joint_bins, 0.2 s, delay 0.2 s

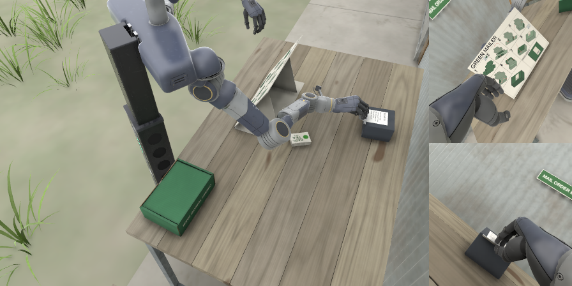R joints 42 50 -88 59 -40 -58 107, 695 -381 904, 58 -43 -69, 56 -41 72, 1, tips 15 39 123, 21 55 125, 4 55 126, -13 51 122, -28 50 109. L joints 50 94 -89 70 -53 76 113, 534 218 1062, 0 0 -100, -12 99 0, 42, tips 15 -18 125, 21 -75 125, 4 -76 125, -13 -76 121, -27 -78 109. Torso joints 617. Base. Camera -247 -987 1922, 25 60 -76, 87 -48 -9

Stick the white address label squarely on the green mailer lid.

131 131 125 134 134 125 124 0 128 130 127 128 127 128 128 127 128 128 128 128 128 128 128 128 128 128 128 128 128 128 112 128 128 128 128 128 128 128 128 128 128 128 128 128 128 128 128 128 128 128
